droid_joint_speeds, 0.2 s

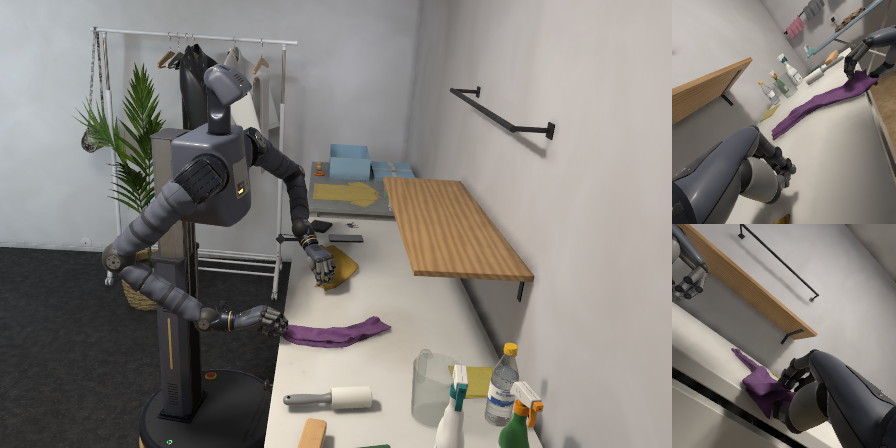R joints -47 11 -1 106 -2 33 8, 315 -239 127, 80 14 -59, 58 10 81, 21, tips 16 33 122, 21 67 124, 4 71 125, -13 69 121, -28 71 109. L joints 31 56 -84 120 -22 -24 71, 381 57 158, 27 -29 -92, -62 68 -39, 0, tips 11 -43 121, 23 -46 124, 3 -51 126, -13 -51 122, -27 -53 109. Torso joints 751. Base. Camera 683 -1699 1042, -14 93 -35, 98 17 6

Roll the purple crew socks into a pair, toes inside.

[-0.02, 0.00, 0.01, 0.02, 0.00, 0.00, 0.00, 0.72, -0.002, 0.015, -0.003, 0.000, 0.002, 0.000, 0.000, 0.005, 0.002, 0.000, -0.012, 0.000, 0.000, -0.012, 0.000, 0.00, 0.00, 0.00, 0.00, 0.00, 0.00, 0.00, 1.00, -0.003, 0.000, 0.005, 0.000, 0.000, 0.000, 0.000, 0.000, 0.000, 0.000, 0.000, 0.000, 0.000, 0.000, 0.000, 0.000, 0.000, 0.000, 0.00]
